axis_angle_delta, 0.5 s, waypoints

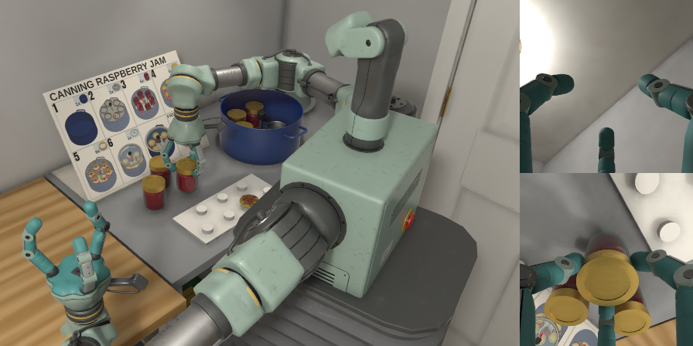R 528 -157 96, 0 0 -100, -26 97 0, 52, tips 0 -32 146, 29 17 146, -30 18 146. L 302 392 394, 0 0 100, 11 -99 0, 72, tips 0 43 147, 38 -22 147, -39 -22 147. Base. Camera -213 763 926, 40 -71 -58, -85 -53 6

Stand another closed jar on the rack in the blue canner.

right position: -3.1 -12.1 10.7; rotation: 0.06 0.05 1.00 15.4; gripper: 3.7; thumb: 0.0 1.7 -0.6; index: -2.2 -1.3 -0.9; middle: 2.2 -1.3 -0.9
left position: -0.1 -0.1 0.0; gripper: 7.2; thumb: 0.0 -0.1 0.0; index: 0.0 0.0 0.0; middle: 0.1 0.0 0.0
base: 0.0 0.0 0.0
